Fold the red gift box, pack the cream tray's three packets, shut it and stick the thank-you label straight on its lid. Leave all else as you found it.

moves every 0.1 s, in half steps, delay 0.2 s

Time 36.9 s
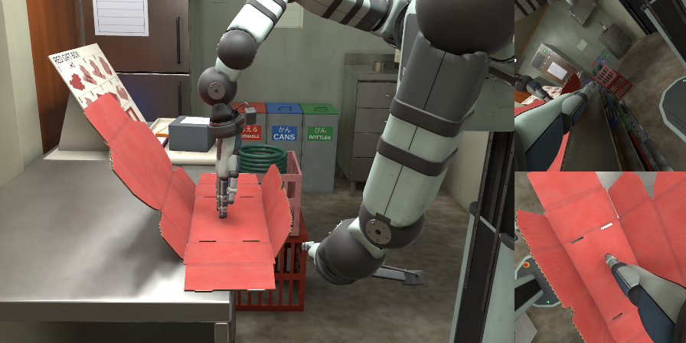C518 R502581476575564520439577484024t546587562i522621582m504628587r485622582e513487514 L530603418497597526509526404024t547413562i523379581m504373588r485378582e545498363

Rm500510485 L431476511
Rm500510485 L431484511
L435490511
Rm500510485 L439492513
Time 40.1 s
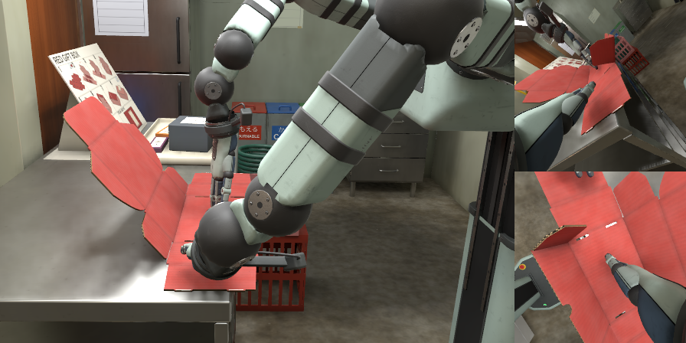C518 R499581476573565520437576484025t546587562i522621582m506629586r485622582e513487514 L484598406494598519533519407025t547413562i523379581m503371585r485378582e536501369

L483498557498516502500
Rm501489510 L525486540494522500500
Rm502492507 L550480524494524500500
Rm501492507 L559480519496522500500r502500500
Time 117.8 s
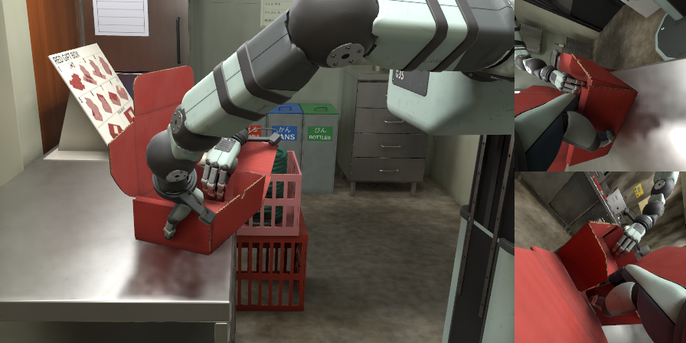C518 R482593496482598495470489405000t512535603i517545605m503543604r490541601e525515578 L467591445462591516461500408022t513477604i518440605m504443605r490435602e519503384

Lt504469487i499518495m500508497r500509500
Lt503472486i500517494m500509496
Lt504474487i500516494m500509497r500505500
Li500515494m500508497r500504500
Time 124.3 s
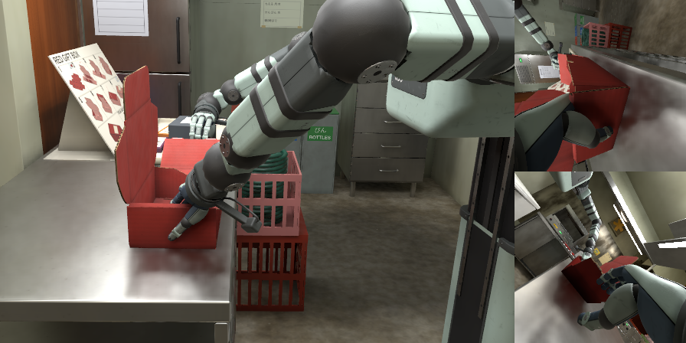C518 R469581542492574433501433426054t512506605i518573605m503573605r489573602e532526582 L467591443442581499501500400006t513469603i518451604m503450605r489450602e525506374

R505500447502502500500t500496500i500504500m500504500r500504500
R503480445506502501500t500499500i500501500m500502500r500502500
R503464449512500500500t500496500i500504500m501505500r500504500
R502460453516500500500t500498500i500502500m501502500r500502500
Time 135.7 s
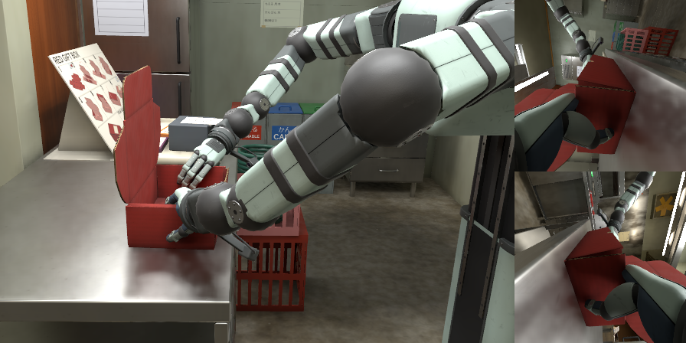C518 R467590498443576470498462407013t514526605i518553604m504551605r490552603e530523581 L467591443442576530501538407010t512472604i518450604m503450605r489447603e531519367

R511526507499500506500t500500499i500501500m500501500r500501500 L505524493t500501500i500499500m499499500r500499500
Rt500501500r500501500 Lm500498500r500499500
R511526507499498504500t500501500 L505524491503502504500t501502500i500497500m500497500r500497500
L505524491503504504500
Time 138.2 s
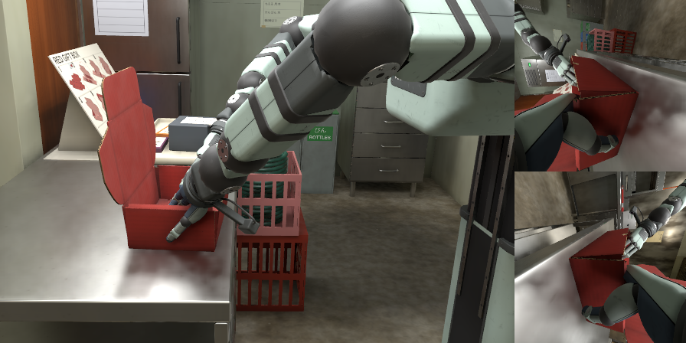C518 R469590497443582498498496400035t513516604i518564605m503563605r490564602e525516578 L467590444443582504497503400035t512484604i518436605m503437605r490437602e525505374

hold
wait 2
L502500498
R502500500
Li499502501
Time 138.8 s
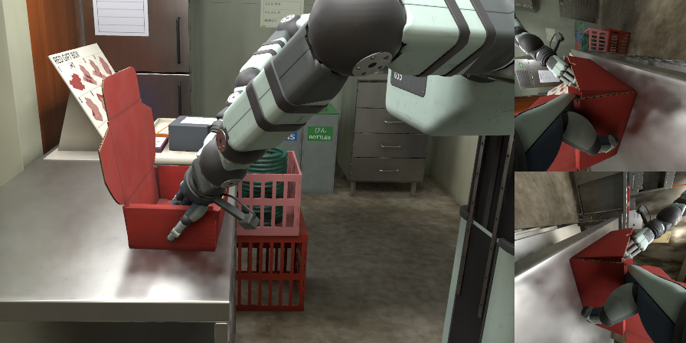C518 R469590497443582501498499400035t513515604i517563605m503564605r490564602e524516577 L467590444443582502497500400035t513484604i518437605m503437605r490436602e524504375

hold
Lt500501500
hold
L502500498500500500500i500504499m500502500r500502500
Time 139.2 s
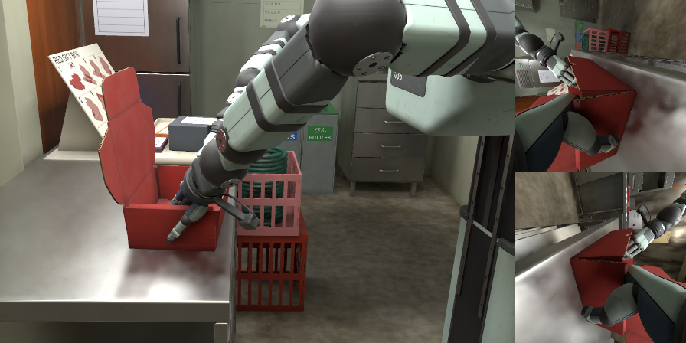C518 R469590497443582501498499400035t513515604i517563605m503564605r490564602e524516577 L467590444443582502497500400035t513484604i517437606m503437605r490436602e524504375

L501502496499500494500m500505500r500505500
L499502494500500488500i501503499r500505500
L499502492500502484500m500505500r500506500
L499502492500502484500t500499500r500505500
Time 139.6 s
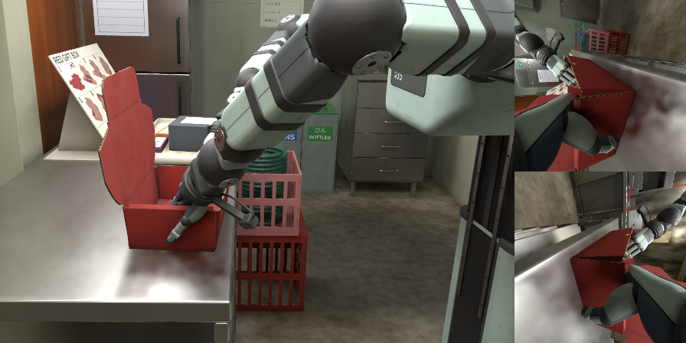C518 R469590497443582501498499400035t513515604i517563605m503564605r490564602e524516577 L467591444445584502497500400033t513485604i517439606m503440605r490439602e524503375

Lt501487498i500508499m501503499
Lt502474493i499515497m501506498
Lt503467487i499519493m501508496
Lt502480493i499512496m500505498
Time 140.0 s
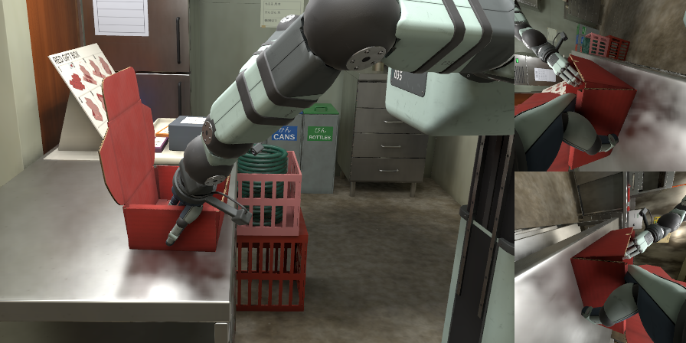C518 R469590497443582501498499400035t513515604i517563605m503564605r490564602e524516577 L467591443453588502496500400024t513479604i518443605m503444605r490445602e523502377

Lt501486495i500513496m500507499r500503500
Lt502486495i500514496m500507499r500506500
Lt502484493i500515494m500508498r500506500
Lt502480491i499516493m500509497r500506500
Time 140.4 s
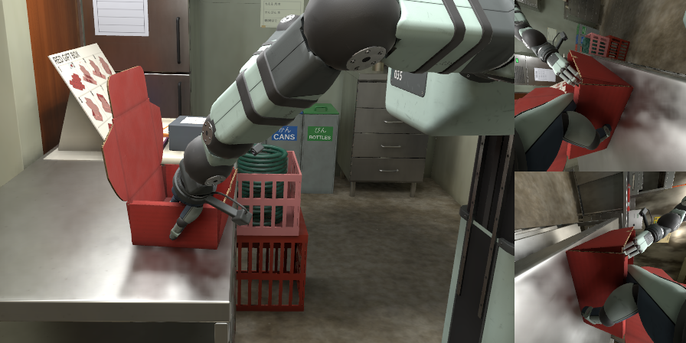C518 R469590497443582501498499400035t513515604i517563605m503564605r490564602e524516577 L467591443453588502496500400005t513467601i518450604m504449604r490446602e523502377

Lt503478490i498516493m500509497r500506498
Lt503477489i498516493r500506497
Lt503475488i498517493m500509497r500506497
Lt503475487i499519492m501510496r500504498
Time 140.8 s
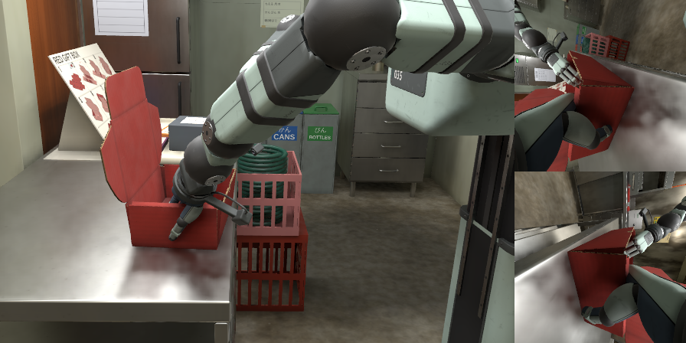C518 R469590497443582501498499400035t513515604i517563605m503564605r490564602e524516577 L467591443453588502496500400004t513468602i517452604m503451604r490451603e523503377

L504498499r500502499
hold
hold
hold
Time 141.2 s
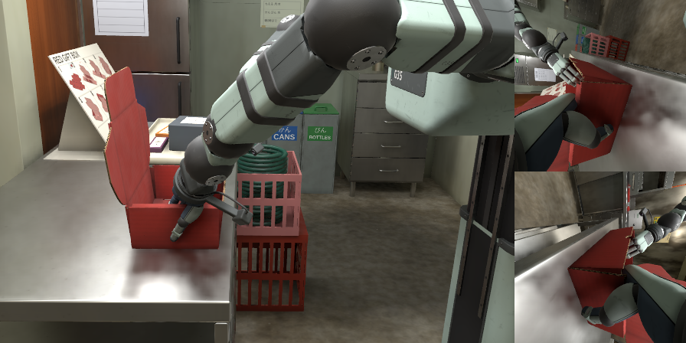C518 R469590497443582501498499400035t513515604i517563605m503564605r490564602e524516577 L467591443453588502496500400003t515468603i519452605m504452605r489453602e523502377

R500498500502498498500t500504500i500497500m500497500r500496500
R498500500501498496500t500507500i500493500m500494500r500493500
R496500499499498494500t500510500i500490500m500490500r500490500
R496500499499496494500t500504500i500495500m500496500r500495500 Lt500474487m499509495
R496498501501496494500t500504500i500495500m500495500r500495500
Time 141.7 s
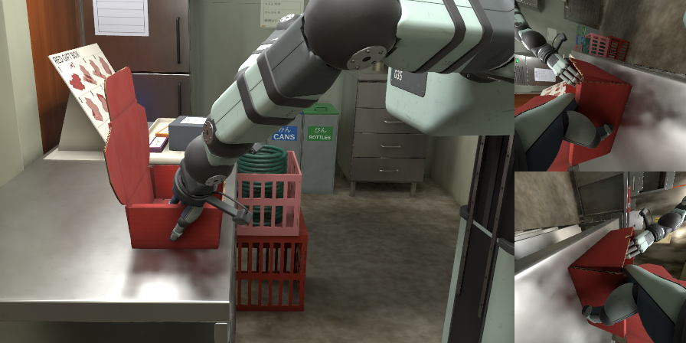C518 R469590497444583501499500400030t513518605i517561605m503561605r490561602e524515577 L467591443453588502496500400003t515468603i519452605m505452605r489452602e523502377

R496498501501496494500i500499500m500499500e496502497
R496500501499496496500t500506498i500496499
R498500500499498496500t500501500i500499500m500498500
Rt500503499i500498500m500499500r500498500
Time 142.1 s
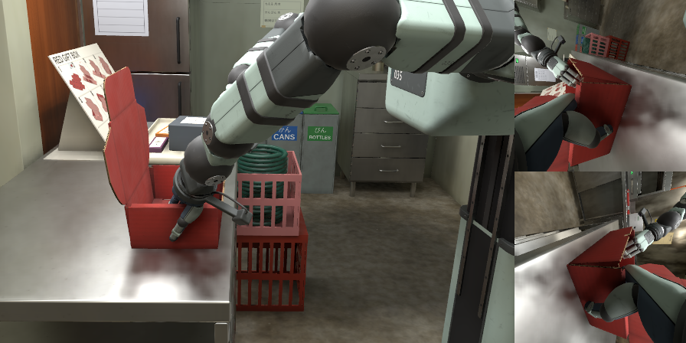C518 R468591497448586499501500400017t513524605i517554605m503555605r490554602e523515576 L467591443453588502496500400003t514468603i519452605m503452605r489452602e523502377

R500498498t500507498i500496499m500498499r500496500 Lm502510494r501502500
Rt501513496i500493498m500497499r500496500
Rt501509497i500496498m500498499
R504498497t501510497i500497499
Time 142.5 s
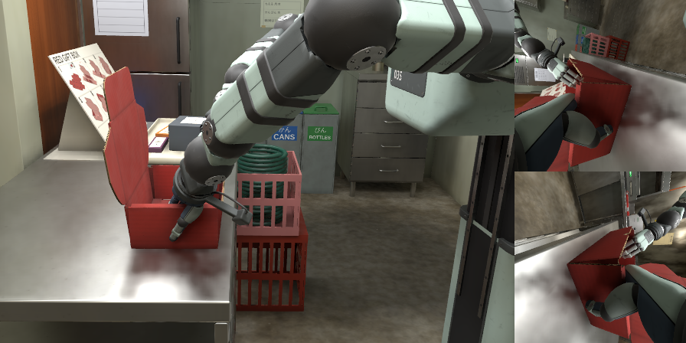C518 R467591497450587499502500400013t513527604i517551605m503553605r490551602e522515575 L467591443453588502496500400003t514468603i519452605m503453604r489452602e523502377

Ri500497499m500499500
Ri500496499r500499500
Rt500509497m500498500r500498500
Rt500510497i500495499
Rr500497499
Rt501511497m500499500
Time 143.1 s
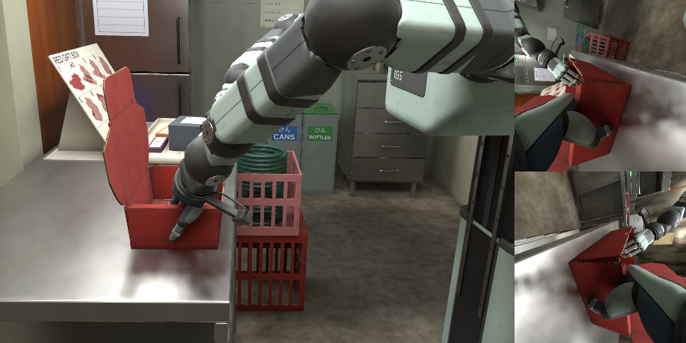C518 R467591498450587499502500400006t513530603i518548604m503550604r490549603e522515575 L467591442453588502496500400003t514468603i519453605m505453604r490453602e523502377

Ri499495498r500497499
R502498498492500501500t501509497i499496499r500498499 L504498501506498503500t498481492i498513494m499508496r500501500
R502498500478500505500t500507498i499497499 L506498499521496507500t497487495i498510496m499506497r500500501e518532469
R504498503471500508500t500506498i500498499 L508496497530494510500t497491497i499507497m499505497
R504498503469502508500i500499499m500501500 L507496495532492512500t498493498i500505498m500504498r500501500
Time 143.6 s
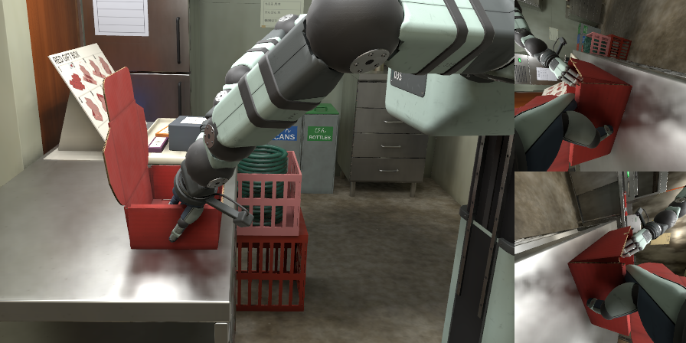C518 R467591497449586495502495400006t513529604i517547604m503549604r489548602e523516576 L467591442451587505497504400004t513469603i518453605m504453604r490452602e524503376

R503500506467502508500t501505499 L507498495534492514500t499494498i500503498m500503498r500502499
R501504508467502508500i500501500 L507502493534494514500t499495498i500502499m500502499r500503499
R501508508473502508500i500501501 L505506493526496511500t500495499i500501500
R501512506r501496498 L503512494513498506500t501495499m500502499
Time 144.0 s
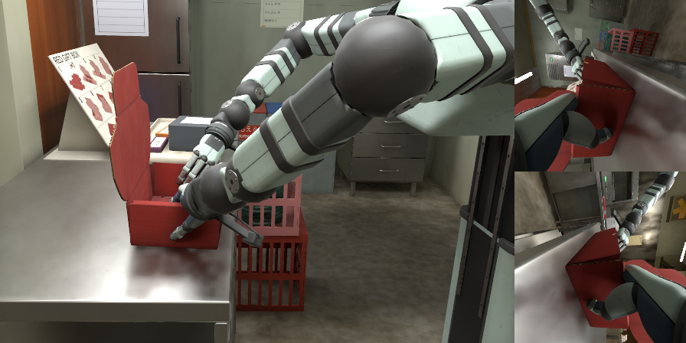C518 R467590498444580476502472404007t512528604i517547604m503550604r489551603e529520580 L469590443444580522501527404006t511472604i517454604m504452604r490450604e529512368

R499518506496500503500t502506498i500499500 L501516492506498503500t502495499i500500501
R499524506498500502500 L501522492t502495499
R501528506r500496498 L503526492m500501500r500505498
R503532506498498502500t501506499r500497499 L503530492500502502500t502495499
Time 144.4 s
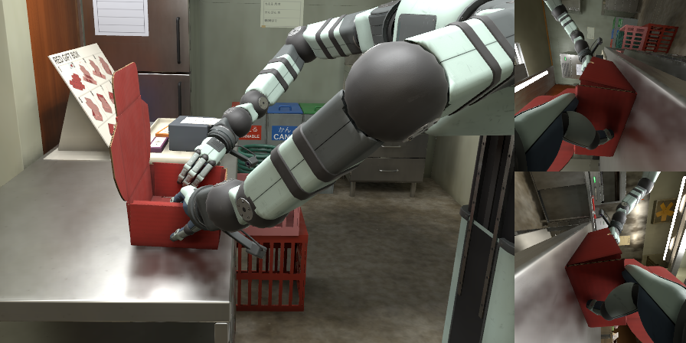C518 R467590497442576469502463407009t512528604i517548605m503550604r490552603e530523581 L468590443441576528503537407008t511474604i517453605m504452604r489450604e532518366

R503532508 L505530493i500501499
R505532507 L505530493501502504500
hold
hold
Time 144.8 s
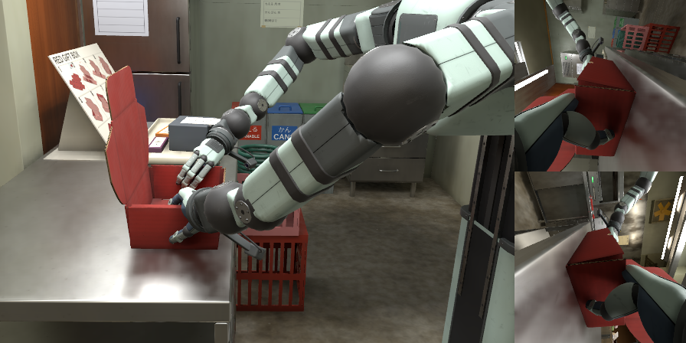C518 R467590497443576468502462408010t513527604i517548604m503550604r490552603e529523580 L468591443441576528504537407009t511474604i517453605m504452605r489450604e531519367

Rt500503499i500499500r500498499 L507526491t501497499m500501500r500503499
R507530507499498504500t501500500i500499500r500499500 L507526491501502504500t500499500m500499500r501500500
Rt500499500i500501500m500501500r500501500 Lt500501500i500499500r500499500
Ri500501500 L507526491501502506500
R507528509499498506500t500499500i500502500m500502500r500501500 L507526491503502506500t500501500i500498500m500499500r500499500
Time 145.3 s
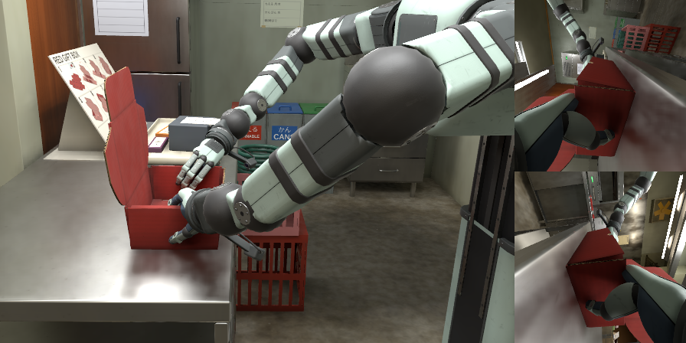C518 R467591497444576467501461408010t512526605i517548605m503550604r490552603e529523580 L468591443442576529503538408010t511475604i517453604m504452605r489450604e531519367

R505528509m500502500r500502500 Lt500501500m500498500r500499500
R505530509499500504500t501498500i500503500m500503500r500503500 L507526489t501504500i500496500m500496500r500496499
R506530511499500504500t501498500m500502500 L507526489501502504500i500496500
hold
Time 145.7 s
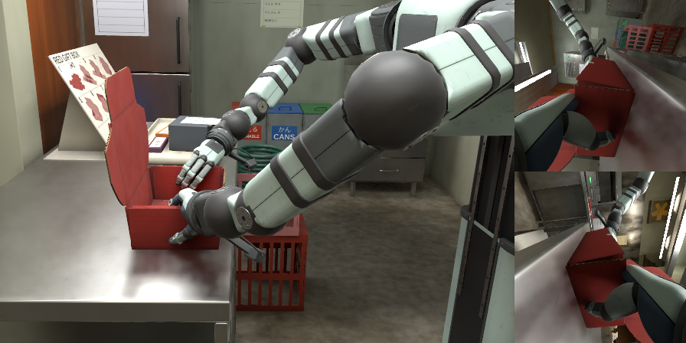C518 R467590497443575466502460408015t512524605i517550605m503552604r489554604e529524580 L468591443441575531503540408014t511477605i517450605m504451605r489448604e532520366

R504530512501498504500 L505526489501502504500t500500499r500499500
Lt500498500
hold
Ri500499499 Li500501500
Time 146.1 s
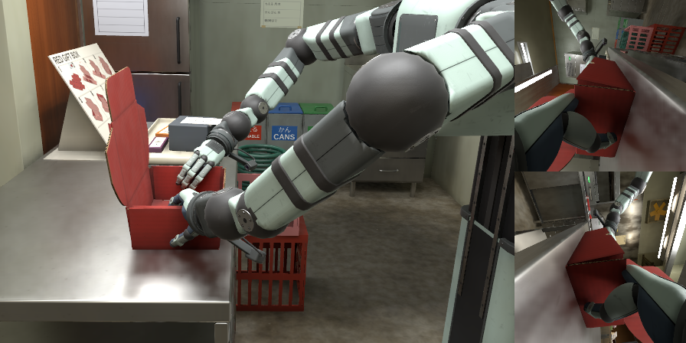C518 R467590497443575465502458409019t513522605i517553605m503554604r489556603e530524580 L468591443441575531503541409021t512480605i518446605m504447605r489445603e532520366

hold
Li500502500
hold
Ri500499500 Li500502500
L505522491494502503500t500503500i500497500m500495500r500496500
L505512493484500502500t500504500i500493500m500493500r500493499
L504504497478500503500i500491500m500493500e498478498
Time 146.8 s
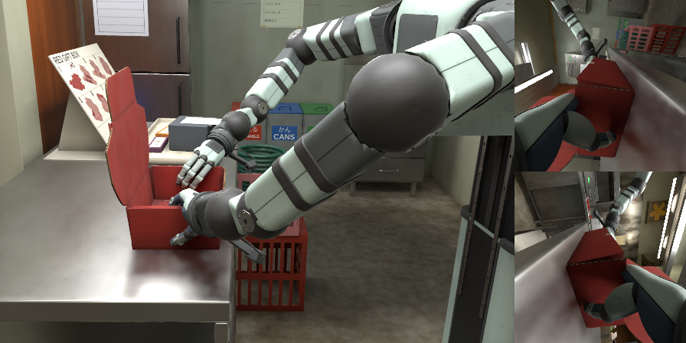C518 R467590497443574465502458409018t513522605i518553604m503554604r489556604e530524580 L468591443441574532503541409018t512478605i518447605m504447605r489445603e532520366

Ri499499501 L504496503476500503500i500493500r501497499
L503492506477502497500i500495500
L503494508478504485500t501504500i500496500m500496500r500497500
L501498506479504477500t501505500m500495500r500496500
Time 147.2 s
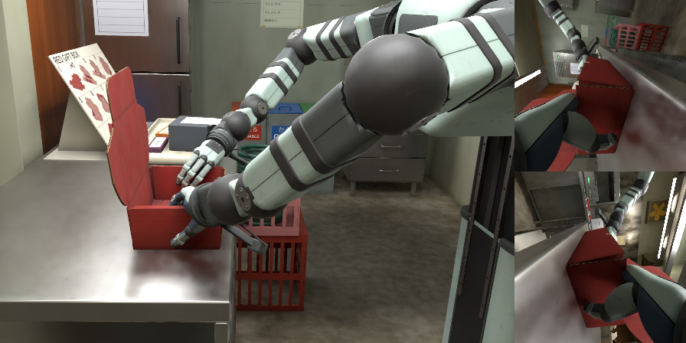C518 R467591497443574465502458409018t513522605i517552604m503554604r489556603e530524580 L469590442441578520504528404030t512482605i518439605m503440605r489438602e531515366

L501498504478504473500
Ri501499499 L500498502478504473500
L500498502478504473500
Ri501499499 L501498508482502474500t500503500i500498500m500497500r500497500
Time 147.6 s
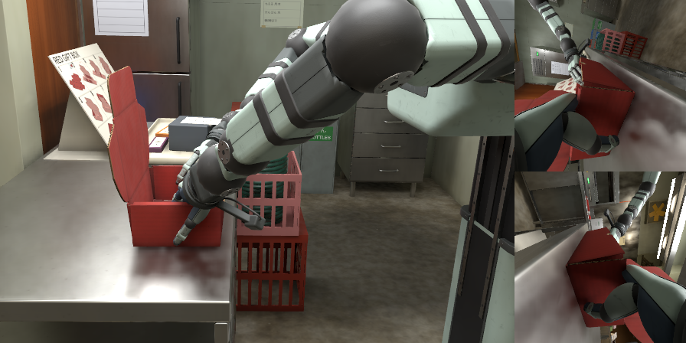C518 R467590497443574464502458409018t513522605i517552605m503554604r489556604e530524580 L470590443455589509504512401038t513486605i518435605m503435605r490435602e526506372

L498496516489498481500t500503500i500497500
L498494514494496487500
L498494502496498486500t500504500i500496500m500496500r500496500
L499494490496498486500t500503500m500498500r500497500
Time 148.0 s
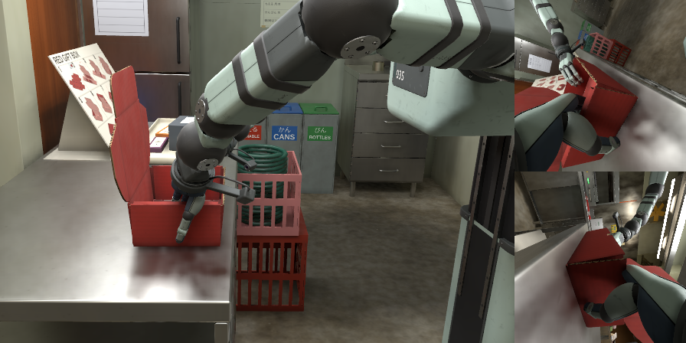C518 R467590498443574464502458409018t513522605i518551604m503554604r489556604e530524580 L470589444471596498504499400042t513488605i518433605m503433605r490433602e522500380

L498496486496498488500t500506500i500495500m500495500r500494500
L498496488496498488500t500502500i500498500m500498500r500498500
Ri500500501 L501496490496498488500t500504499i500496500m500495500r500496500
L499496490496498488500t500502499i500498500m500498500r500498500
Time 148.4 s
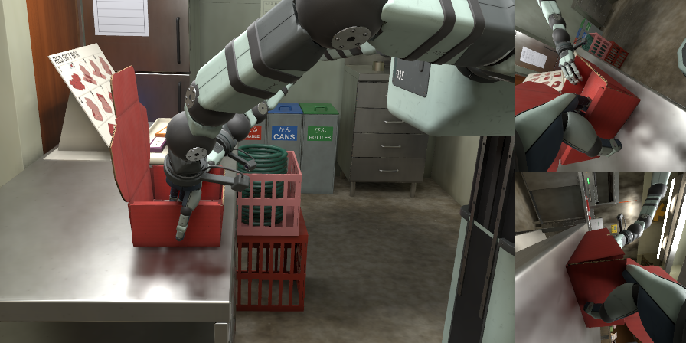C518 R467591498443574464502458409018t513522605i518551604m503554604r489556603e530524580 L470588443480598495506496400050t513492605i518429605m503430605r490429602e521498383

Ri499500501 L498496488496498486500t500505500i500495500m500495500r500495500
L499494492492492489500t500502500i500498500m500498500r500498500
L503492504487480490500t500505500i500495500m500495500r500495500e496492513
Ri500500499 L505492507485474490500t500501500i500499500m500499500r500499500
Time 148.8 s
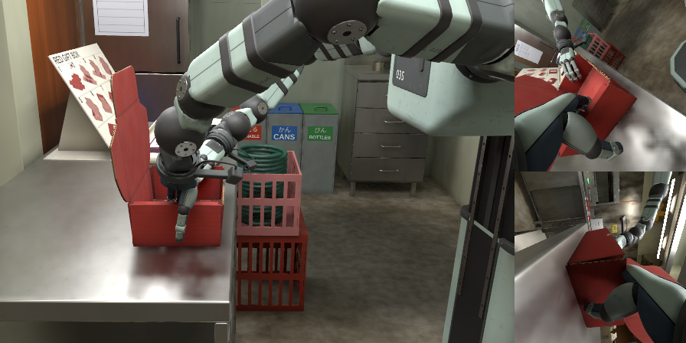C518 R467591498443574464502458409018t513522605i518552605m503554604r489556604e530524580 L471587440490599492506493400057t512496604i518426605m503426605r489425602e520497384

R505528507 L506492503485472490500t500504500i500496500m500496500r500496500
L503490504485470490500t500502500i500499500m500499500r500499500
L502490512487470490500t500505500i500496500m500496500r500496500
L502490514488470489500t500501500i500499500m500499500r500499500
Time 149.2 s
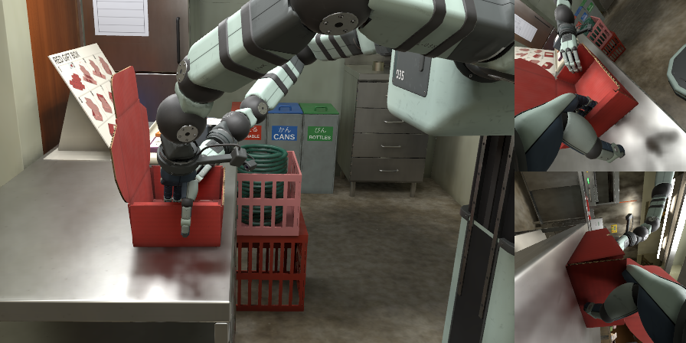C518 R467591498443574464502458409018t513522605i517552605m503554604r489556603e530524580 L472585440500598481523481404064t512499604i518422605m503422605r489421603e519494387

L505492509490470489500t500504500i500496500m500496500r500496500
Ri501499500 L508494503490470487500t500501500i500498500m500498500r500498500
L510496499490470487500t500505500i500495500m500495500r500495500
L508496503492468489500t500501500i500499500m500498500r500499499
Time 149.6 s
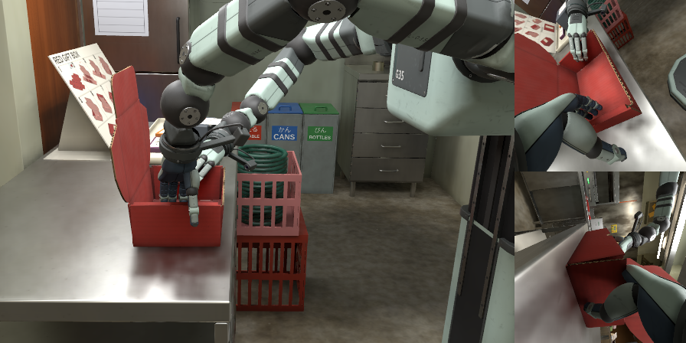C518 R467591498443574464502458409018t513522605i517552604m503554604r489556603e530524580 L473583442513596474542471414071t512503604i518419605m503419605r489418603e518492393

L505494507494468489500t500504499i500497499m500496500r500496499
L505496509497468490500t500501500i500499500m500498500r500498500
L507498507499468492500t500505499i500495499m500495500r500495500
Ri499500500 L509500507501468494500t500501500i500499500m500499500r500499500
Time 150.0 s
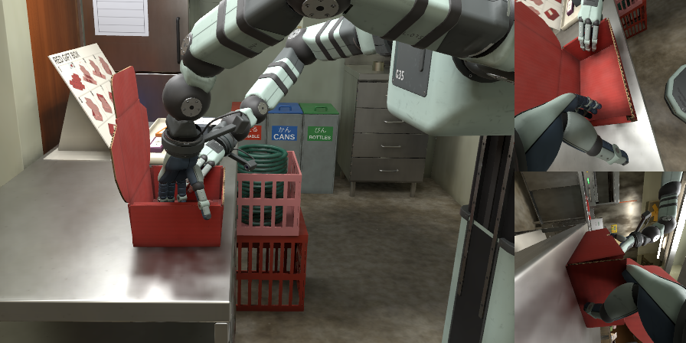C518 R467591498443574464502458409018t513522605i518552604m503554604r489556604e530524580 L475581443530592474559461430079t512507604i518415605m503414605r489414602e516491397

L509500509503466494500t501503499i500497499m500496500r500496499
L509500509503466494500t501506497i500495497m500494497r500494497
L507498509503466494500t500510495i500491495m500490495r500490495e499514492
L506500511503468496500t500501500i499500500m500499500r500500501
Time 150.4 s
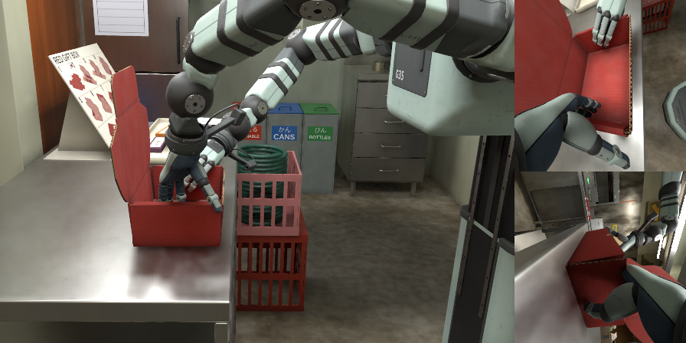C518 R467591498443574464502458409018t513522605i517552604m503554604r489556604e530524580 L477581444539591482572458444081t512509604i518412605m503412605r489411602e516492397

L504502514506468501500t500501499i500497498m500499500r500499500
L504502514507468505500t500502499i500495497m500498499r500498499
L504502514509468507500t500505497i500493496m500495497r500495497
L504502514509468509500i500493496
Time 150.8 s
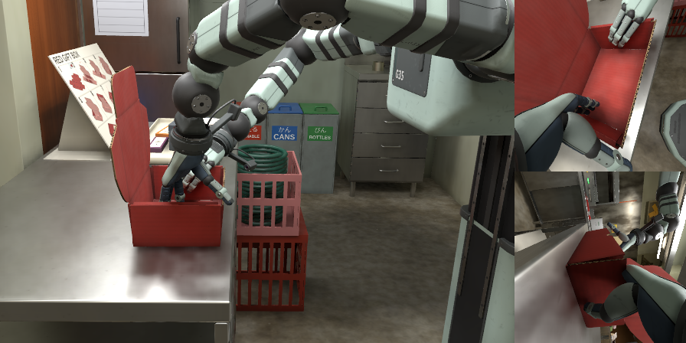C518 R467591498443574464502458409018t513522605i517552604m503554604r489556603e530524580 L479581448543590498584459464081t513514602i517409603m503406603r489406600e517494393

L504504514510468511500
L506506513508470513500t500498501i500499499m500502501r500502501
L508510513507474519500
Ri501500500 L506510511505478526500t500495503i500503501m500504502r500505502
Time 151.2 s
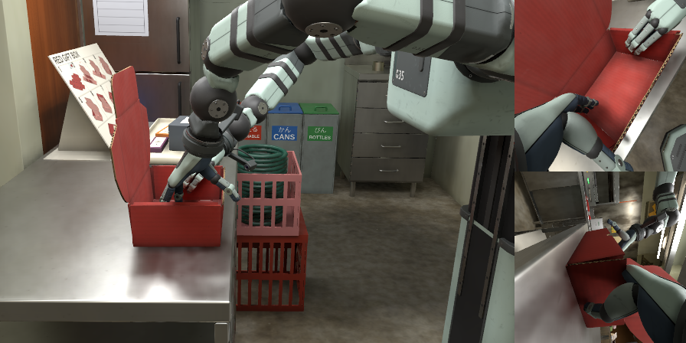C518 R467591498443574464502458409018t513522605i517552604m503554604r489556604e530524580 L479582451536592512592466481081t513519599i517405602m503401600r489401598e517496390

L501510510506480529500t500498500i500502500m500501500r500504502
L499508506503486524500t500494502i500503501m500502501
Ri500499500 L499504504t500498501i501497499m500503502
hold
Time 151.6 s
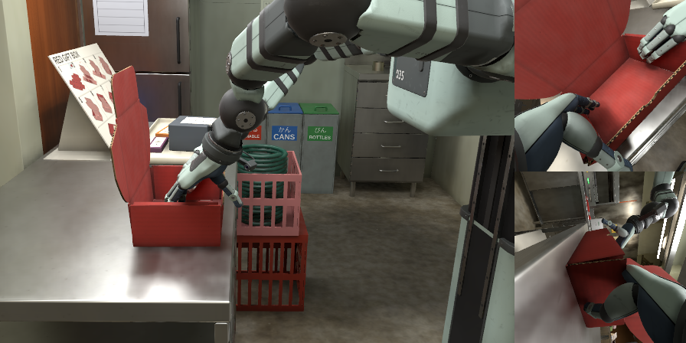C518 R467591498443574464502458409018t513522605i518552604m503554604r489556603e530524580 L480584453516596521599484497081t513516601i517410604m503405602r489405599e518498388

L498500500500500500500
Li500496498
L496500499
L488500500
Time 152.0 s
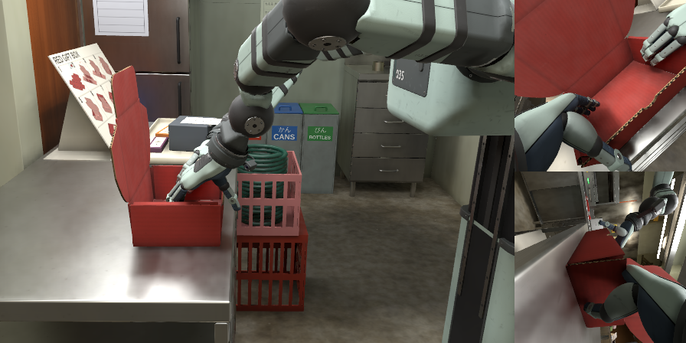C518 R467591498443574464502458409018t513522605i518552605m503554604r489556603e530524580 L479584454511597522599489499081t513514602i518408603m503407604r489407600e518499389

Ri499500500 L484500498
L486502500
L488500500i500497499
L488500500t500499500e500508498
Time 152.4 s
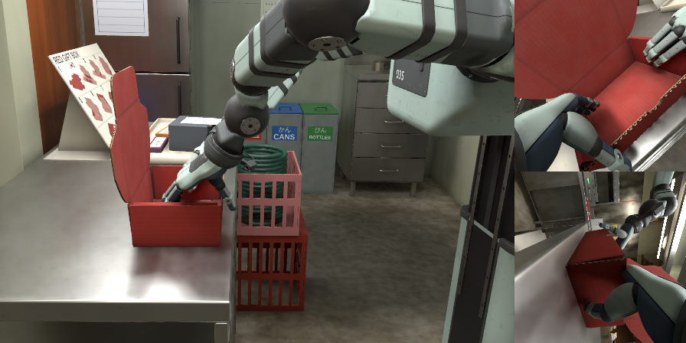C518 R467591498443574464502458409018t513522605i518552605m503554604r489556604e530524580 L477584454511597522599489499081t513514602i518409603m503408604r489407600e518499389

Rt500501500 L490500499
L494500499t500499500i500498499
Lt500498500
hold
